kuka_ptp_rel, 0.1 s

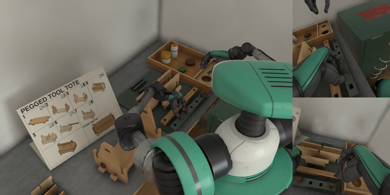R joints 39 59 -35 78 104 -49 -17, 574 -321 199, 6 48 -87, 94 25 21, 28, tips 15 25 124, 21 68 125, 4 69 125, -12 69 122, -28 71 109. L joints 68 6 -87 51 109 -50 -29, 483 -127 78, -35 -17 -92, -42 91 0, 20, tips 15 -22 124, 15 -71 125, 7 -43 74, -10 -40 66, -21 -39 59. Torso joints 357. Base. Camera -311 471 1131, 63 -33 -70, -46 -89 0

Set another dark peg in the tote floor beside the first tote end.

R: PTP_REL {A1 -0.05, A2 -0.04, A3 -0.01, A4 -0.06, A5 0.01, A6 0.03, A7 -0.07}
R: GRIP(28.1)
L: PTP_REL {A1 1.88, A2 -0.20, A3 -3.99, A4 -0.12, A5 4.68, A6 1.55, A7 -1.20}
